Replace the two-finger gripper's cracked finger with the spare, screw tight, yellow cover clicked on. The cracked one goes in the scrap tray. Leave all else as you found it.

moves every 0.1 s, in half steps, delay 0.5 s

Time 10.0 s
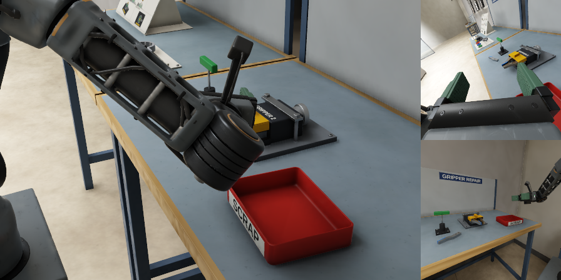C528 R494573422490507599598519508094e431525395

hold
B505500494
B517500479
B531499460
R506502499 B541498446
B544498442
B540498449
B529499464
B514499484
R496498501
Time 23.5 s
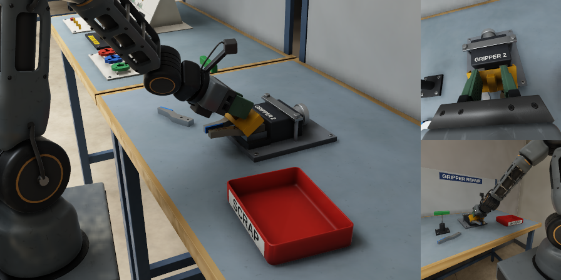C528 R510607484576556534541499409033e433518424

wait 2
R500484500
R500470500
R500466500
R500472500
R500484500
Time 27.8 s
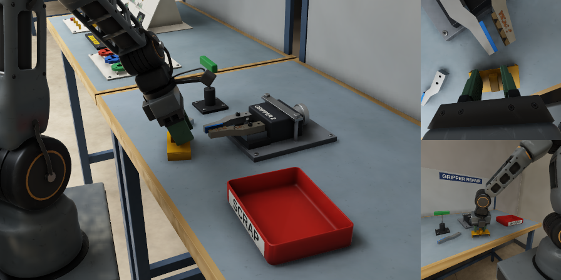C528 R480621481536593503508500400038e430518425

R503446545500534511500
R517450570502548516500
R522452584503558519500
R529452594505566519500
R532452602510570519500
R533454604512570518500
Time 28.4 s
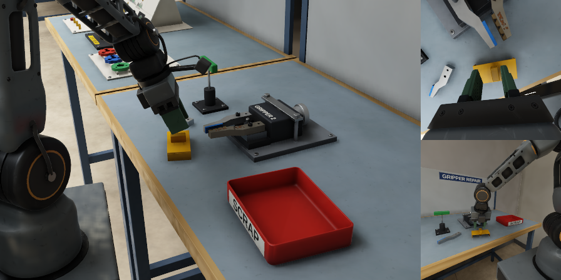C528 R478612484534594500500500400038e428518423

R533456604515570517500
R533462600516568513500
R531472593517562511500
R524494573514548508500
R517512548509532504500
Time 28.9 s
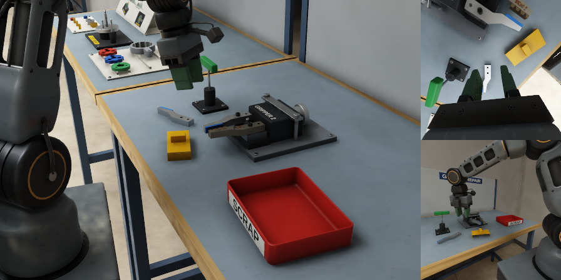C528 R485597512512599490439499421038e440526444

R510512523506516500500
R503504508
hold
hold
hold
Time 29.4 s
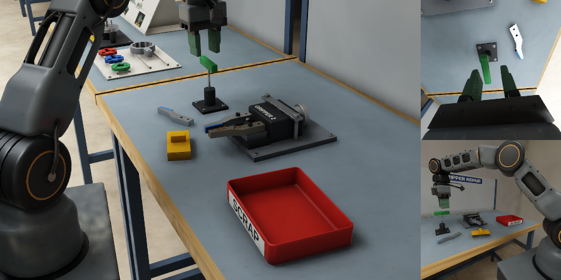C528 R492592532500600498409499458038e450540460

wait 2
R501520498504496502500
R502540494508494501500
R502546496506496500500
R500540500
R499528502
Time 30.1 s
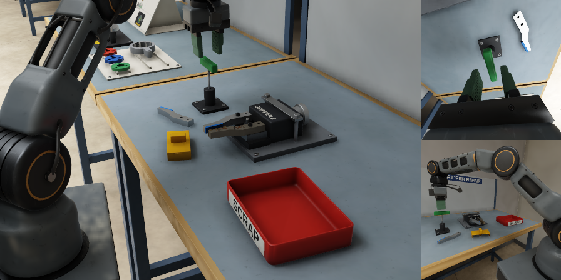C528 R493593534500600500408500461038e451541460

R500514500
hold
hold
R502500501500500500462
hold
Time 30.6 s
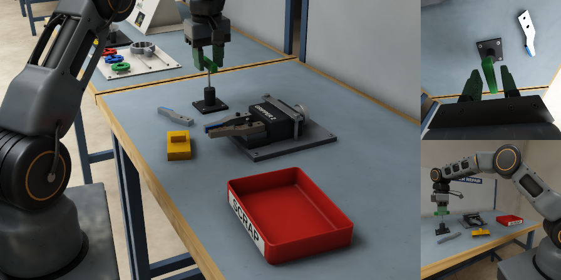C528 R493603534499600504409501459038e451540459

hold
hold
hold
hold
hold
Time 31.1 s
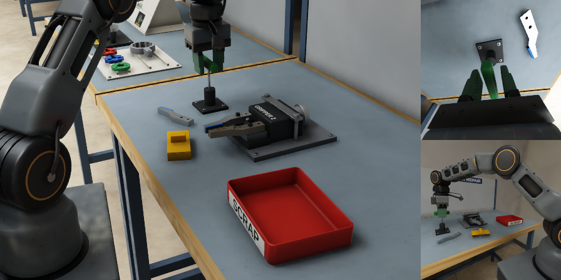C528 R493604534499600504409501459028e451540459

hold
R498474499
R499446497500502500500
R501432492500512500500
R506436485500528500500
R512454470500560500500
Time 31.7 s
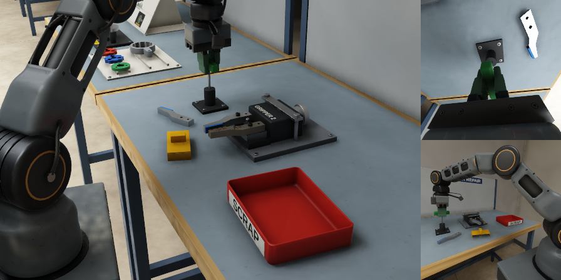C528 R493604534499600504409501459015e451540459

R515474459497588501500
R517488453497602501500
R520494452499606502500
R518496451500608500500
R517496453499606502500
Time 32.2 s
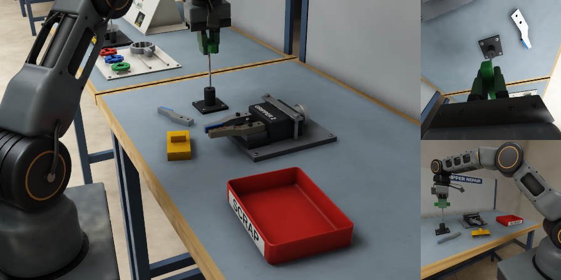C528 R494589530500600505402501482015e450536456

R517496453499606502500
R518496451499608502500
R518498451499608502500
R518498451500606500500
R518498451500606500500
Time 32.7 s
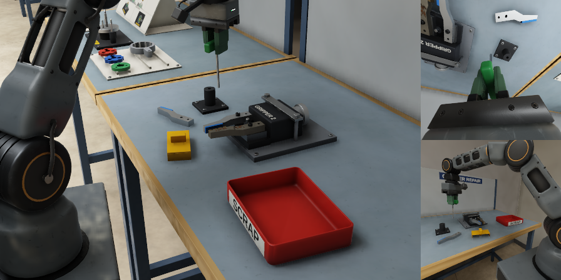C528 R499587517502600501437500578015e449531448

R515498452502606501500
R517498453502608501500
R518498451501608503500
R518498451502606501500
R517500453500606500500
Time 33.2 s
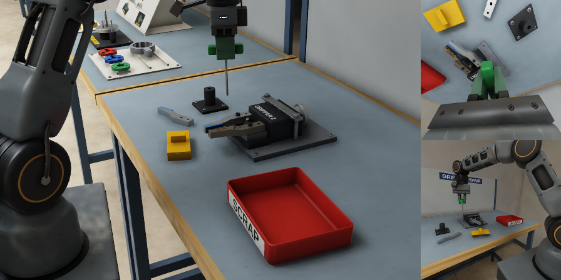C528 R504587504502600499522501598015e448527441

R517500453500608500500
R517500453502606501500
R516500455503602499500
R515500458500594500500
R512502466500576500500
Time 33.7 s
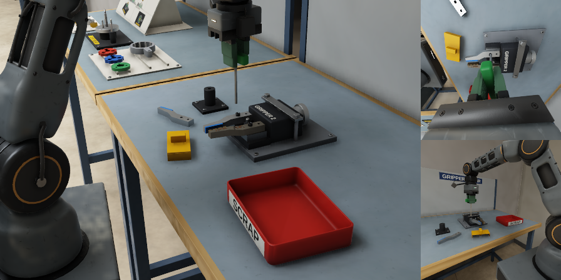C528 R508587492500600499594500534015e447524435

R508504475500552500500
R505502489500528500500
hold
R500500500
hold
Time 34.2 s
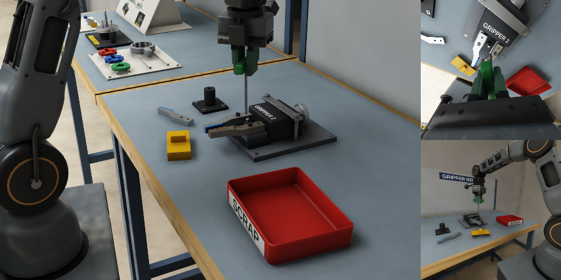C528 R513587480500600500583500445015e446523430

hold
hold
hold
R503506499501500498500
R503514497
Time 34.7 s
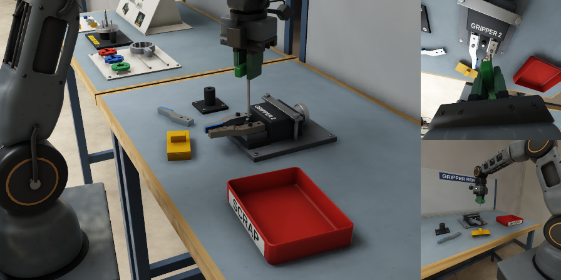C528 R513587479500600500579500439015e446522429

R503518497
R501516498500498500500
R500514500500490500500
R500512500500482500500
R500508500500486500500
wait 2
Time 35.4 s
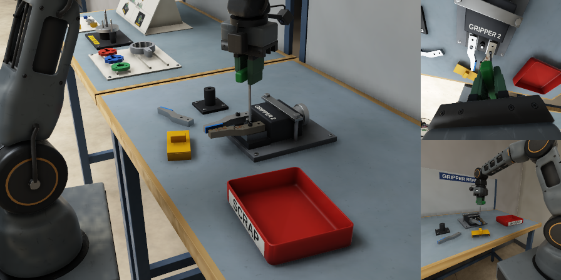C528 R513591478500600500579500439015e446523429

R500504500500450500500
R503502499500400500500
R502502501498382499500
R502502501498380499500
R502502501498380499500
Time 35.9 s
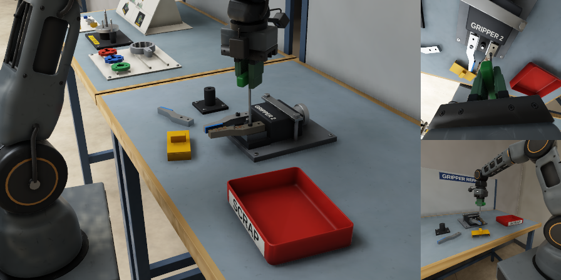C528 R513592478501600501587500450015e447523429

R502502501500378500500
R502502501500378500500
R502502501500380500500
R502502501498378499500
R501502503498378499500
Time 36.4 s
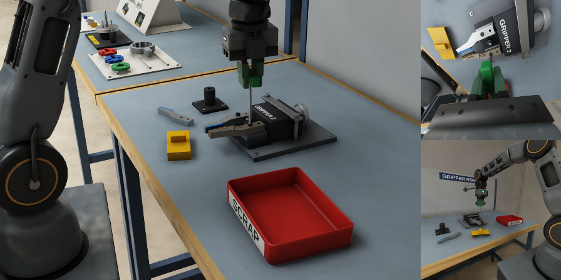C528 R514592478500600501590500544015e447523429

R501502503498380499500
R501502503498380499500
R501502503500378500500
R499502502500380500500
R499502502498380499500
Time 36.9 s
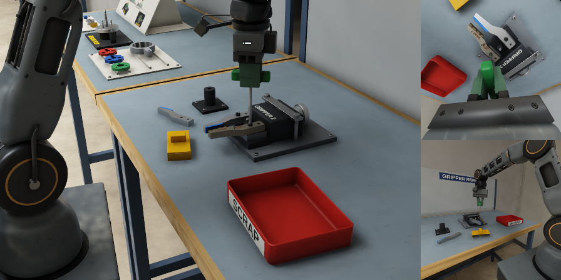C528 R514592479499600500488500599015e448523430

R499502502498380499500
R500502500500380500500
R500502500500378500500
R498502499500378500500
R498502499499380497500
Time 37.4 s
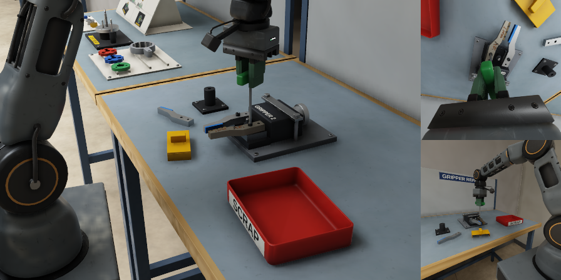C528 R514592479499600499410500543015e448523430

R498502499499380497500
R500502500498382499500
R500502500498392499500
R500502500500412500500
R500496500500448500500
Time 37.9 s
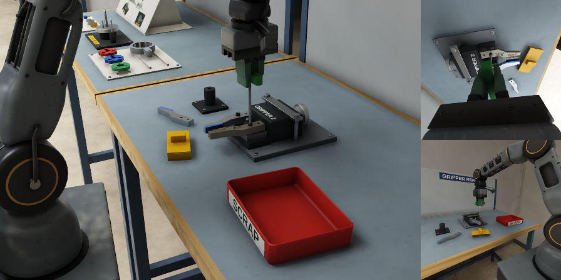C528 R513592479500600499422500437015e447523430

R500488500500488500500
R500486500500546500500
R502490501503594499500
R501496503502614501500
R502498501500618500500
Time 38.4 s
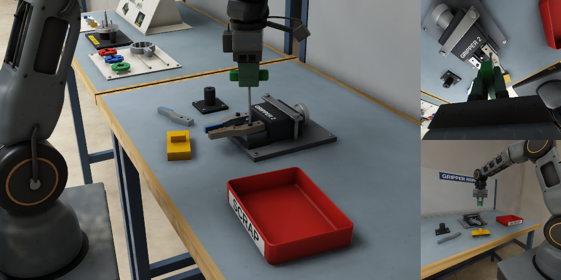C528 R513591479501600499496499400015e447523430

R502500501500618500500
R502500501500620500500
R500500500502620501500
R502500501502620501500
R503500499500620500500
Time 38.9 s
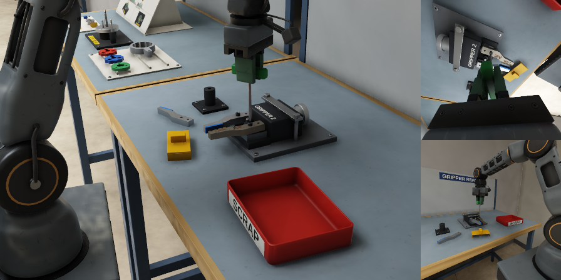C528 R514590479501600499419500441015e447523430

R501500498500620500500
R501500498502618501500
R501498498502620501500
R501500498502618501500
R501500498500618500500
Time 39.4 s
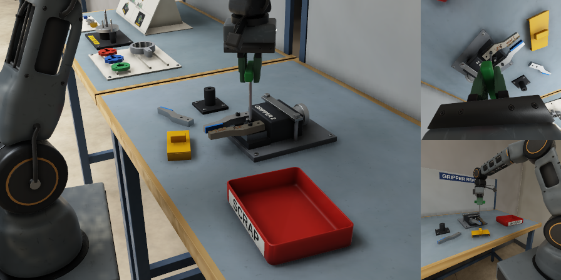C528 R514590479500600499412500547015e447523430

R501500498500620500500
R501500498502620501500
R499500497502620501500
R499498497500620500500
R498498499500618500500
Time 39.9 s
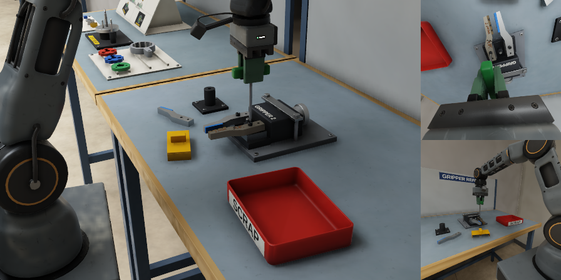C528 R514590479499600500491500600015e447523430

R498500499502618501500
R498500499502620501500
R498500499500620500500
R497500501500620500500
R499502502500612500500
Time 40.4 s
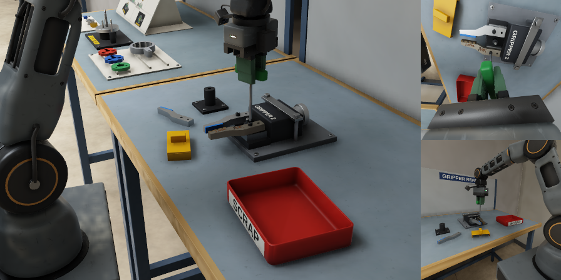C528 R514590478500600501591500542015e447523429

R499506502500578500500
R500508500500534500500
R500510500500488500500
R501510498500460500500
R500506500500468500500
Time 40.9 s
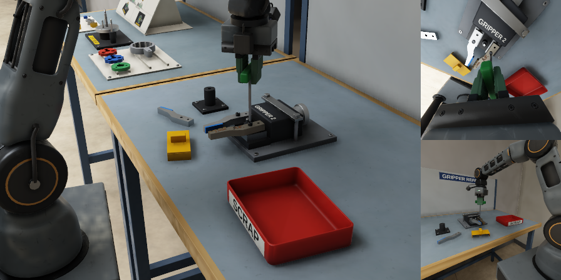C528 R513590478500600501585500447015e446523429

hold
R500502500500498500500
hold
R500502500500492500500
R500502500500450500500
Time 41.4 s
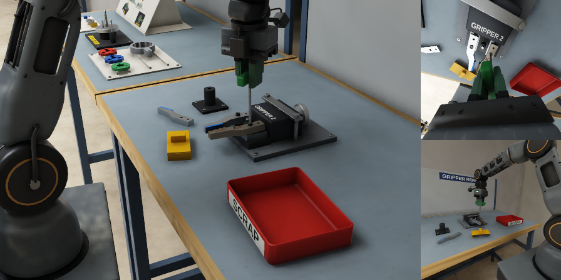C528 R513592478500600501587500450015e447523429

R503502499500406500500
R503502499500384500500
R502502501498380499500
R502502501498380499500
R502502501500378500500
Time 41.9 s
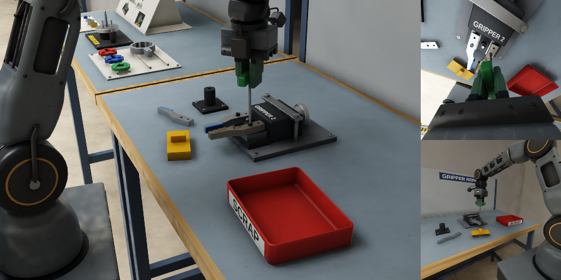C528 R513592478500600501594500465015e447523429

R502502501500378500500
R502502501500378500500
R502502501498380499500
R502502501498380499500
R501502503498378499500
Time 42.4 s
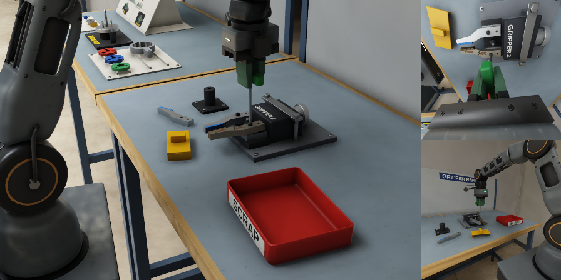C528 R514592478499600501574500567015e447523430

R501502503498380499500
R499502502500382500500
R500502500500380500500
R499502502500380500500
R499502502498380499500
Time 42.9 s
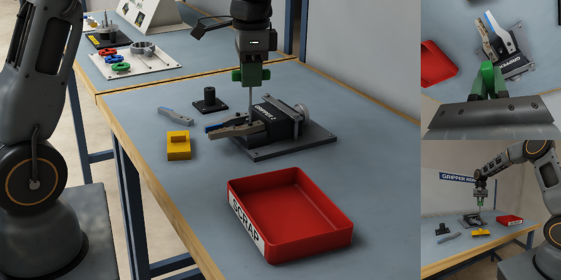C528 R514592479499600500472500596015e448523430

R499502502498380499500
R500502500500380500500
R498502499501380498500
R498502499501380498500
R500502500498380499500
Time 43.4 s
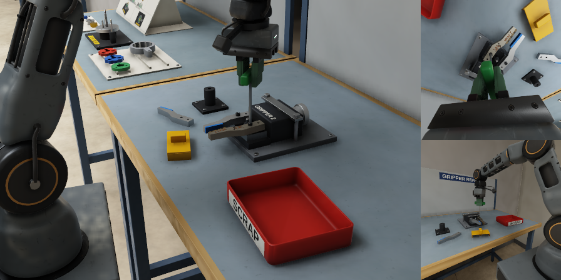C528 R514592479499600499402500518015e448523430

R500502500498382499500
R500502500500394500500
R501502498500412500500
R500496500500448500500
R500488500501490498500
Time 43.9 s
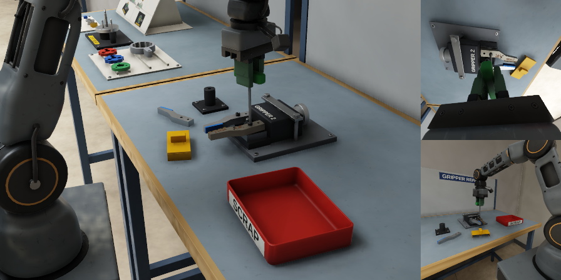C528 R513592479500600499450499413015e447523430

R500486500501546498500
R500490500502594501500
R501496503502616501500
R501498503500620500500
R502500501500618500500
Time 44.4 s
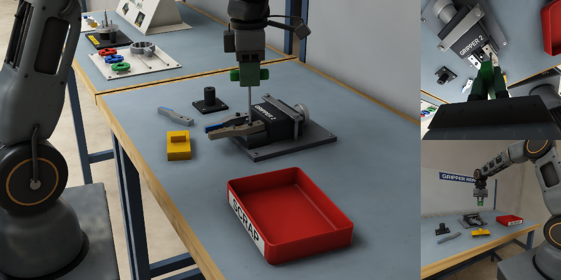C528 R513590479501600500494500400015e446523429

R502500501500618500500
R503500499502618501500
R502500501502620501500
R501500498502620501500
R501500498500618500500
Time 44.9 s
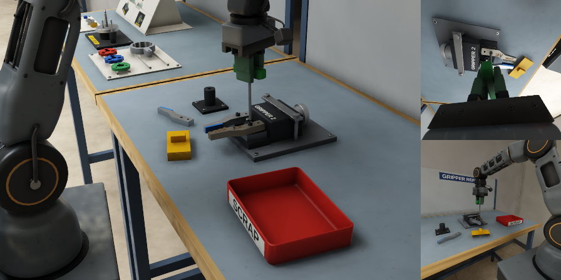C528 R514589479501600499415500447015e447523430

R501500498500618500500
R503500499502620501500
R501500498502620501500
R501498498502620501500
R499498497500620500500
